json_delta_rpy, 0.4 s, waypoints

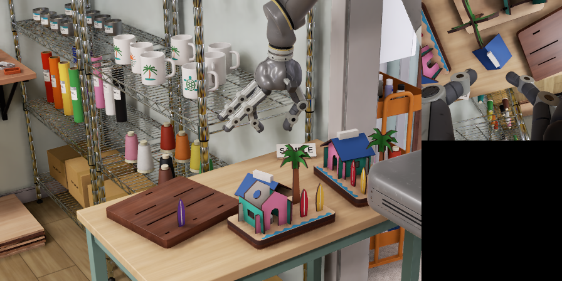R 560 113 211, 12 2 -99, 28 96 6, 48, tips 0 -37 176, 30 125 157, 0 35 178, -30 125 157. Camera -804 1005 837, 82 -43 -38, -48 -88 -4

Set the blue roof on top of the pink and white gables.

{"arm": {"position": {"x": 34.2, "y": 2.4, "z": -84.0}, "rotation": {"roll": 0.2, "pitch": -2.8, "yaw": 27.8}, "thumb": {"thumb_x": 0.0, "thumb_y": -0.4, "thumb_z": 0.1}, "index": {"index_x": 0.0, "index_y": -0.5, "index_z": 0.5}, "middle": {"middle_x": 0.0, "middle_y": -0.2, "middle_z": 0.1}, "ring": {"ring_x": 0.0, "ring_y": 0.2, "ring_z": 0.4}}}
